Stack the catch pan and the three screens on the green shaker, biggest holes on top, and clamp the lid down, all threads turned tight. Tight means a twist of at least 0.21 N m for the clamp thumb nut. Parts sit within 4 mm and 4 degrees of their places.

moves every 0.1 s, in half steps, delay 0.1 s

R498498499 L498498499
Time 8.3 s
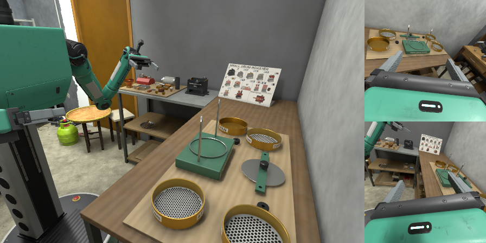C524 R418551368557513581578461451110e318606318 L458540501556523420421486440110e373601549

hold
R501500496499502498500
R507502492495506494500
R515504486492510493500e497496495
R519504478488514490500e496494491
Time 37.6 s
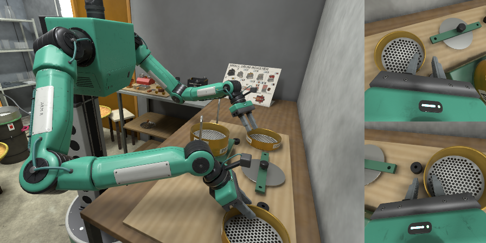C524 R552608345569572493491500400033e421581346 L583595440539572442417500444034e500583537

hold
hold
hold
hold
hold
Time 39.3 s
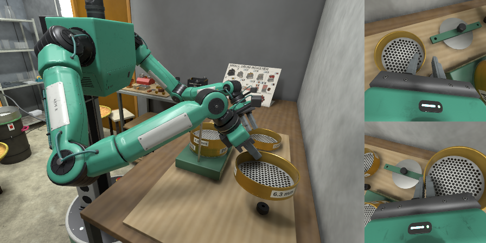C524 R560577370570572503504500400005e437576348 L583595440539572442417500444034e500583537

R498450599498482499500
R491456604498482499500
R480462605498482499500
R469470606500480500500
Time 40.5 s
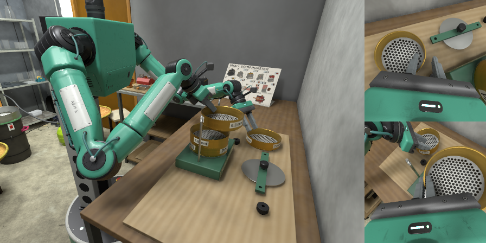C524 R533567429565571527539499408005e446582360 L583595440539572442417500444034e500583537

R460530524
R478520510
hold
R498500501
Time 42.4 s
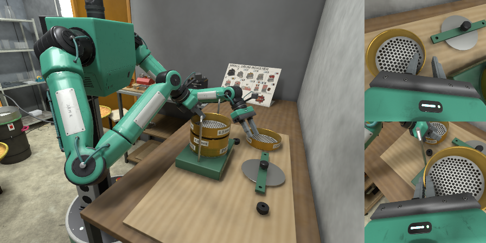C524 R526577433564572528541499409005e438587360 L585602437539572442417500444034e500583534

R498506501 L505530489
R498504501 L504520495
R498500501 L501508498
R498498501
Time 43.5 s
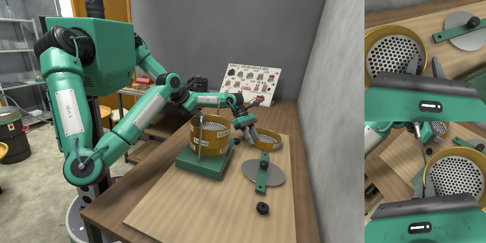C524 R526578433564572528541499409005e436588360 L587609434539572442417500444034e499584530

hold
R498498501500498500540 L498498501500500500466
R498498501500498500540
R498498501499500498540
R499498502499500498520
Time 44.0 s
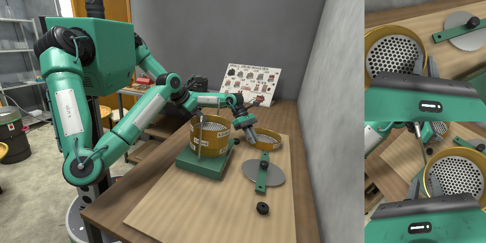C524 R526578433564571529542499409040e436588360 L587609434539572442417500444005e499584530

R499498502500500500500
hold
R498490499
R496474499
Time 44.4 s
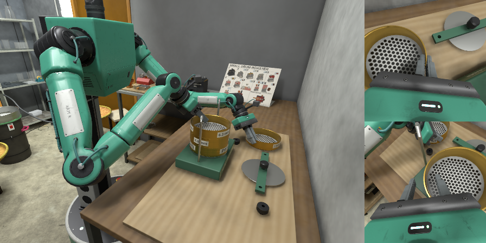C524 R526578433564571529542499409050e436588360 L587609434539572442417500444005e499584530

R509454492500502500500 L499490502
R532432484500506500500 L499476502
R552430465500510500500 L499450498
R564444446500512500500 L496426493
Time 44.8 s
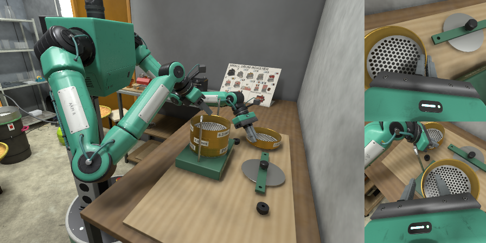C524 R532566429565571526538499408050e446582360 L587604434539572442417499444005e500582530

R569462426501516498500 L490406485501504498500
R566482415501518498500 L484398477501506498500
R562498408501520498500 L476400468501506498500e522470473
R558512402501522498500 L466402459499508498500e519470464
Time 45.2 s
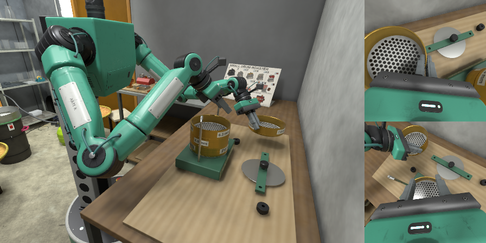C524 R546561413568571519528500404050e449577357 L585586430537572441416500446005e504578529

R548522401501522498500 L460410453501508498500
R541530402501522498500 L450416450501508498500
R535538400500522500500e482506491 L440426449501508498500
R529544400500520500500 L432434447501510498500
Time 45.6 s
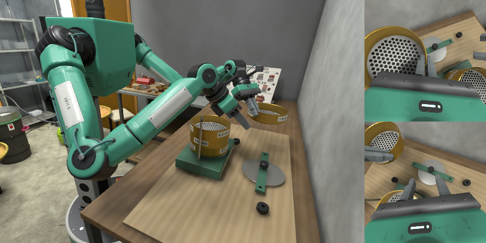C524 R557567391570571509512501401050e446576353 L575568419534572439413500451005e508571521

R524546403499518498500 L425446449501510498500
R518548403499518498500 L416452451499510498500
R513550406500514500500 L409462455498510499500e485502464
R510546409500512500500 L403470461500510500500e481508465
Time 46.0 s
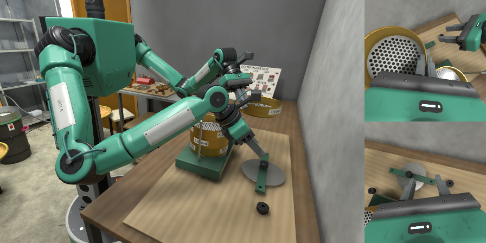C524 R562578369571570499498501400050e441577350 L558557408530571437410500457005e508568514

R509536426499510498500 L398482470501508498500
R508522450 L396490478501508498500
R508508473 L395498490500508500500e496510507
L394510505500508500500e496514520
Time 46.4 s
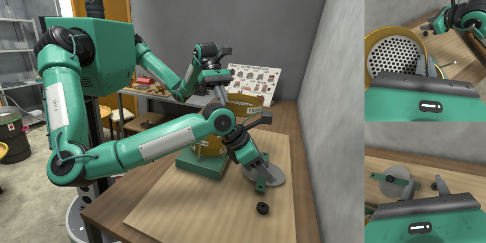C524 R565585355571570496493501400050e437576348 L536554401526571435407500462005e503571508

R499496502 L404524516501506498500
L414536523501506498500
L439540524
L468536516
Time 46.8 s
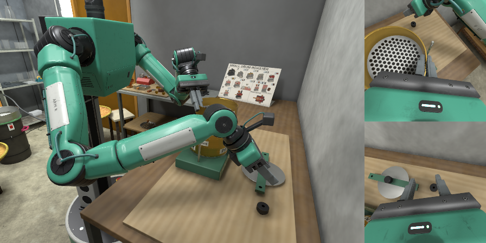C524 R565585354571570496493500400050e437576348 L516560404524571434406501466005e500577513

L487526509500502500500
hold
L499500504
hold
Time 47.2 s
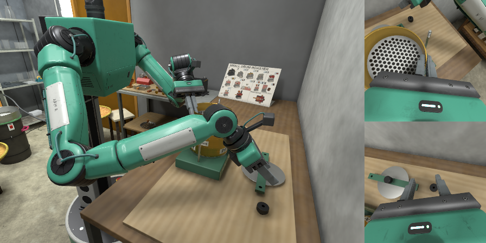C524 R565585354571570496493500400050e437576348 L514565405523572434406500467005e498581516

hold
hold
hold
L499498504501500496500
R499496504
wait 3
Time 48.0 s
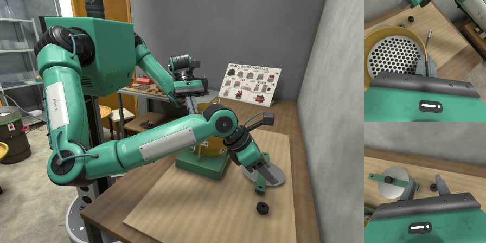C524 R565585354571570496493500400050e438576348 L514565406524572434406501467005e498581516

L498502506
L500506506
L500510506
L499510504
L497510503
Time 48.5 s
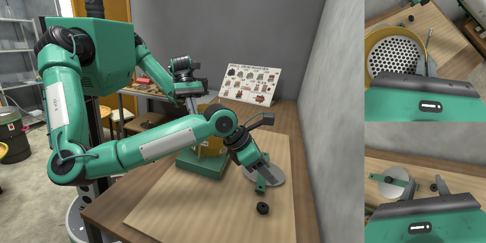C524 R565585354571570496493500400050e438576348 L514567406524572434406501467005e497582518

L499508504
L499508504
L499506502
L498500501
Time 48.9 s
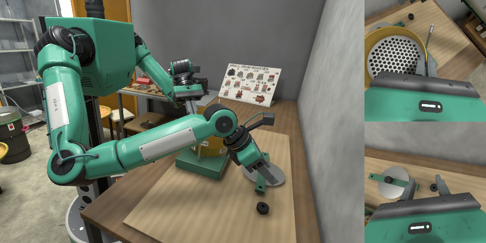C524 R565585354571570496493500400050e438576348 L514570406524572434406502467005e497583519

L498496501
hold
hold
L499496504
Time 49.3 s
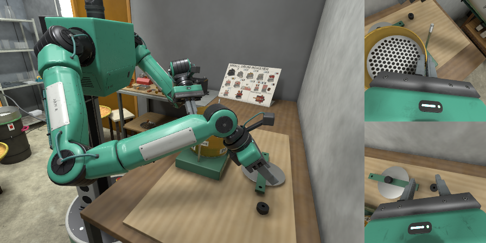C524 R565585354571570496493501400050e438576348 L514570406524572435406501467005e497583519

hold
L499498504500500500540
L499498502500500500540
L499498502499500498540
L499498502499500498520
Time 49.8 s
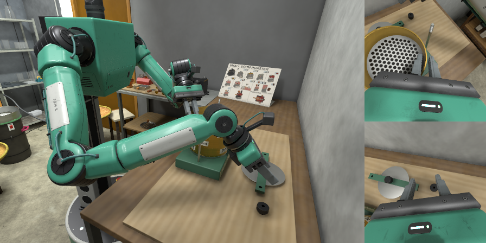C524 R565585354571570496493500400050e438576348 L514570406524572434406501467039e497583519

L497498503500500500500
L497498503
R499498504 L497496503
R503496518 L497486510
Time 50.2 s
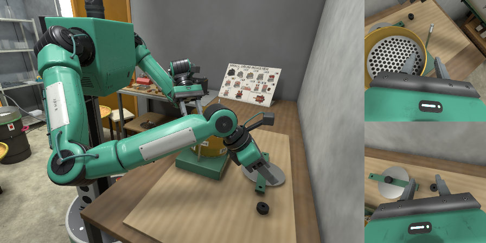C524 R565585354571570496493500400050e438576348 L514570406524571434406501467048e497583519

R511494534500498500500 L494472519e502498499
R521496562500488500500 L493456538500498500500
R529500588499472502500 L494446557500496500500
R530504598499452502500 L507452575500492500500
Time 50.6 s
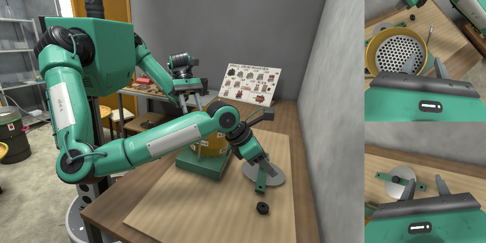C524 R569585364571570500500501400050e441577351 L513563412525572435406502466048e498582519

R530510603500438500500e542490521 L522464590500488500500
R528520596500436500500e547492526 L538482592500486500500
R525526584500440500500e548490529 L549498589499484502500
R518526559500458500500 L561510584498482501500
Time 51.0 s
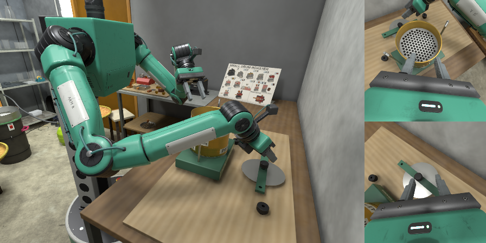C524 R575589385564571530543500410050e450575355 L520557430530571437409501458048e501582530

R509522534500476500500 L567518578498482499500
R502512515 L572528569500480500500e485514560
L575534564500480500500
L577540556500480500500
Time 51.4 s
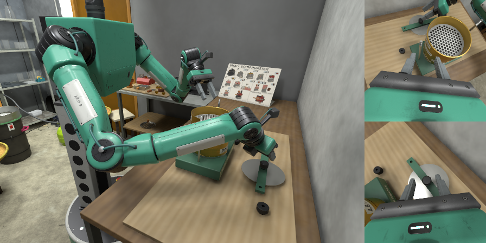C524 R578593391558571540557500418050e455574359 L537563448540571442417500444048e498585548

L582544549500480500500
L583548543498482499500
L582548541499484498500
L580550540501484498500
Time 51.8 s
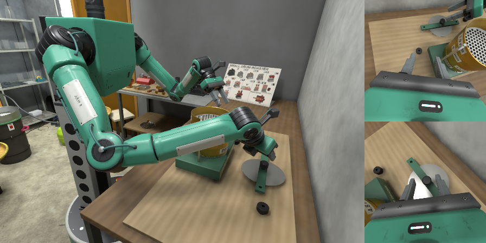C524 R578593391558571540557500418050e455574359 L553572456546571446425499434048e495586554

L578548541500486500500
L573542542498488499500e492504512
L562534543498490499500e495504511
L546524536
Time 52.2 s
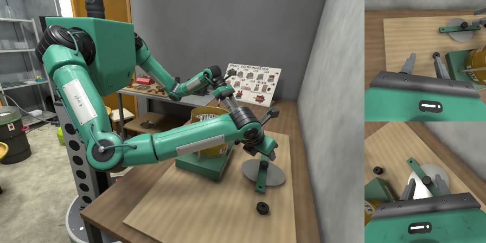C524 R578593391558571540557500418050e455574359 L570583465551570451431499427048e494586559

L526514526501496498500
L511504514501498498500
hold
hold
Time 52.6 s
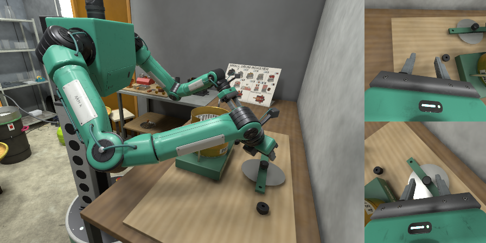C524 R578593391558571540557500418050e455574359 L576586470553570452433500426048e493586561

L498498501
hold
hold
hold
L498498499
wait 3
R499506502
R503516503
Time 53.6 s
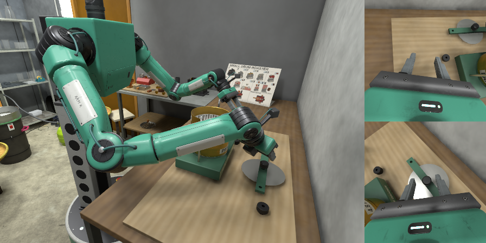C524 R578593391558571540557500418050e455574359 L576585469553570452433500426048e493586561

R507530506498498499500
R508538509
R510542509 L498498501
R510540509
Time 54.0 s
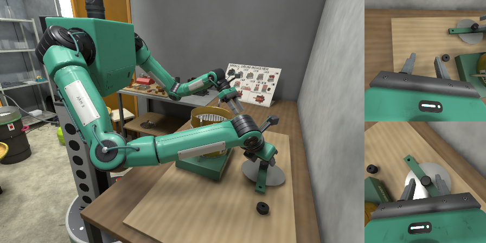C524 R580601393557571540558500418050e456576361 L576586469553570452433500426048e493586561

R506532508
R503520505
R501508504
hold
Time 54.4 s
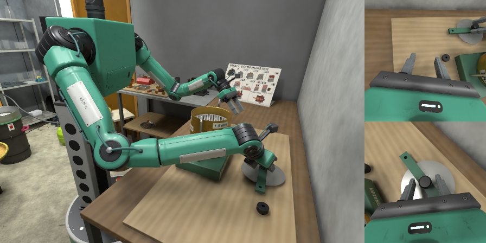C524 R582607394558571540558499418050e457577364 L576585469553570452433500426048e493586561

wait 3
R498498499
hold
R498498499
hold
hold
R498498499500500500460
R498498501500500500460
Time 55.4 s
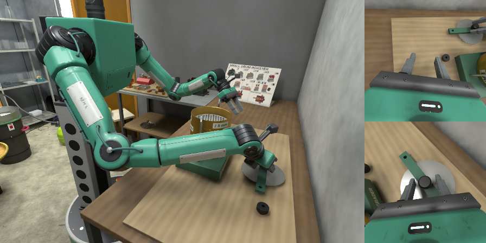C524 R582607394558571540558499418050e457577364 L576586470553570452433500426048e493586561

R498496501500500500460
R498496501500500500470
R498494501
R498482501
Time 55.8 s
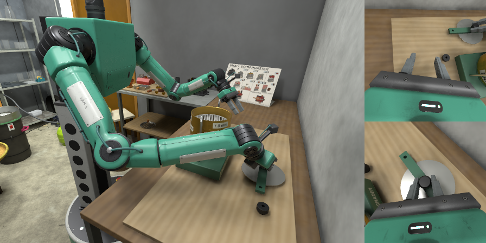C524 R582607394558571540558499418029e457577364 L576586469553570452433500426048e493586561

R498464501
R498436501
R495414503e513478491
R491398504
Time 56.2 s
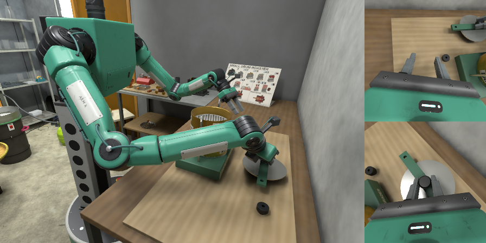C524 R581596394557571540558500418029e458574361 L576585469553570452433500426048e493586561

R488394507
R486392506
R483394510
R480394511
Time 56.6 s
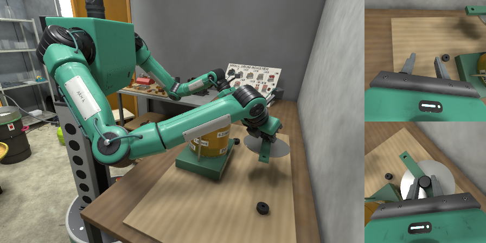C524 R578574395557572540557500418029e460567357 L576586469553570452433500426048e493586561

R475394516e519470493
R463404520500500500500
R450414527
R434432535
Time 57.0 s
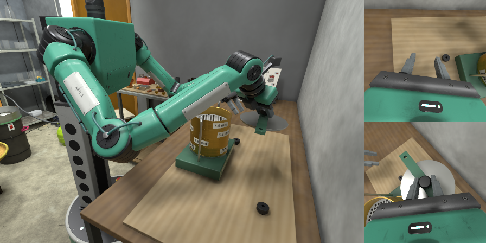C524 R572555398557572539557499418029e462562355 L576586470553570452433500426048e493586561

R417450542
R408470544
R407484546e470522489
R414498544
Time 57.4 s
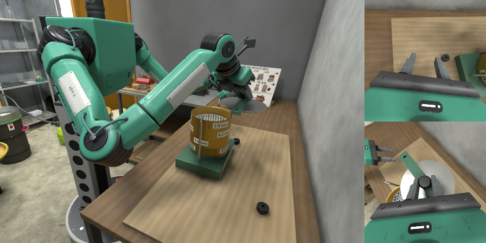C524 R554546407558572539557499418029e458562350 L576585469553570452433500426048e493586561

R424508538
R442512529
R461514520
R480508511
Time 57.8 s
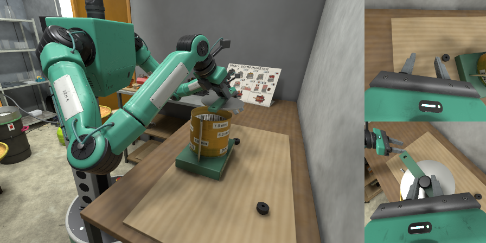C524 R540548414558572539557499418029e451566348 L576585470553570452433500426048e493586561

hold
hold
hold
R493496502
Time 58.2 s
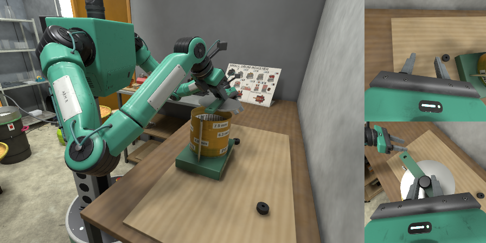C524 R539549415557572540557500418029e449567348 L576586469553570452433500426048e493586561

R488498505
R486500504
R486500504
R486500504
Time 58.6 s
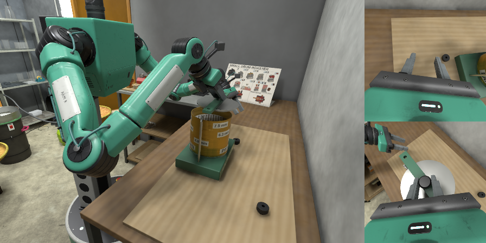C524 R537550415557572540557500418029e449568348 L576585469553570452433500426048e493586561

R488500505
R488500505
R488500505
R488500505
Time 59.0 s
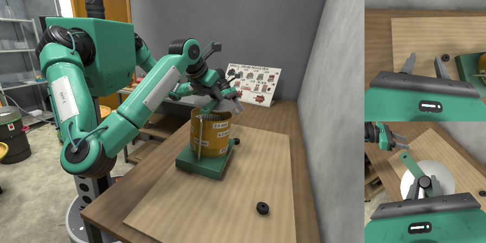C524 R535551416557572540557500418029e447568347 L576586469553570452433500426048e493586561

R491500504
R491500504
R493500502
R493500502
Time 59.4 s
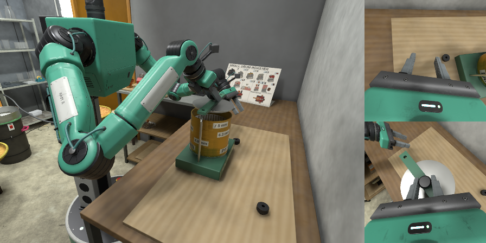C524 R533552417557572540557500418029e446569347 L576586469553570452433500426048e493586561

R495500503
R495500503
R498504501
R498506501
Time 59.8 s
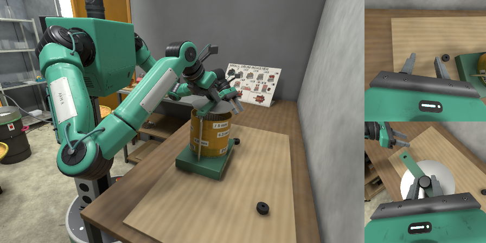C524 R533553417557572540557500418029e445569347 L576586469553570452433500426048e493586561

R498506501
R498506501
R498506501
R496506501
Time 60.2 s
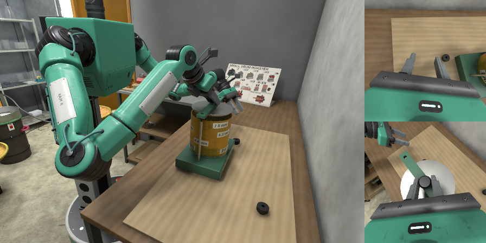C524 R533555417557572540557500418029e444571347 L576586469553570452433500426048e493586561

R496506501
R498506501
R498506501
R498506501
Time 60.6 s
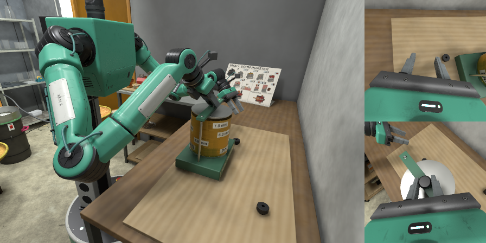C524 R533557417557572540557500418029e443571347 L576586469553570452433500426048e493586561

R498506501
R498506501
R498508501
R498508499
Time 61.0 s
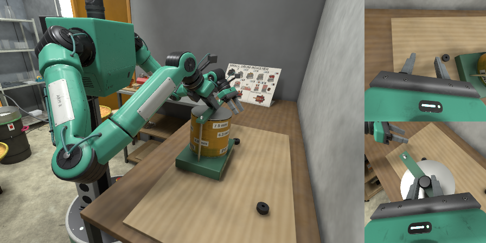C524 R533560417557572540557500418029e441573347 L576586469553570452433500426048e493586561

hold
hold
R498496501
hold
hold
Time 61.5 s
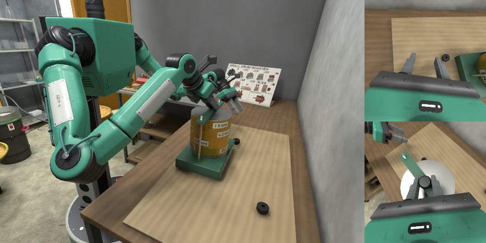C524 R533560417558571540557500418029e441573347 L576586470553570452433500426048e493586561

hold
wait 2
R498498501500500500519
hold
hold
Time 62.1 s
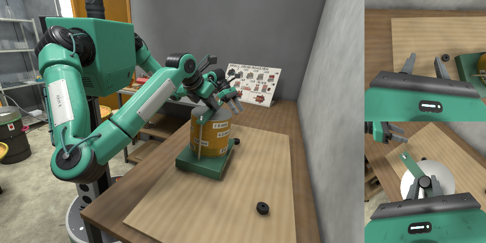C524 R533560417558571540557500418037e441573347 L576585469553570452433500426048e493586561

hold
R497494497 L497498495
R492480491 L497500482
R488464476498498501500 L500500471500498500500
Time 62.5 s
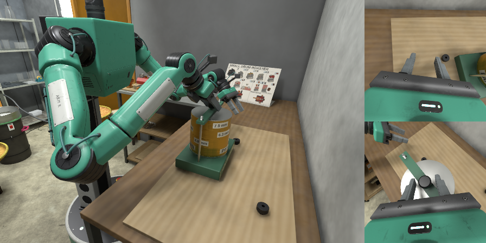C524 R533559416557572540557500418048e441572347 L576586469553570452433500426048e493586561

R489454451497494503500 L501502467501496502500
R498460429493490508500 L503504474507488506500
R512484410490486514500 L504506480511474514500
R524510405487480517500 L504508485515462521500e542468448
